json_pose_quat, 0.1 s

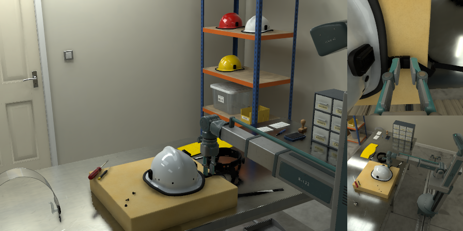R 767 88 115, 1 2 -100, -5 -100 -2, 19. Camera -734 1083 937, 84 -46 -30, -48 -87 -2
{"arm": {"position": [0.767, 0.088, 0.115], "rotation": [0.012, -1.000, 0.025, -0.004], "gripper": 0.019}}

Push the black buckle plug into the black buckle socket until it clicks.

{"arm": {"position": [0.768, 0.092, 0.106], "rotation": [0.009, -1.000, 0.024, -0.003], "gripper": 0.018}}
